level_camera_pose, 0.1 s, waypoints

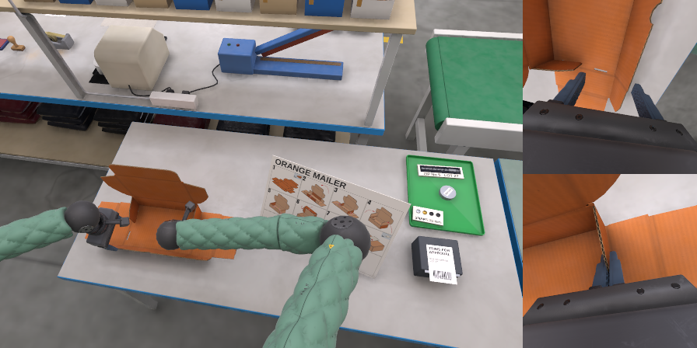R -301 1100 475, 9 86 50, 98 0 -18, 2. L -538 1026 415, 2 99 13, -18 13 -98, 80. Base. Camera 1125, -5 85 53, 100 6 0
R425775369509586550598500482002 L366757354502599513482513402080 B500500500

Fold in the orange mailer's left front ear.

R425777369509587549598500483000 L357758343503599513482514403080
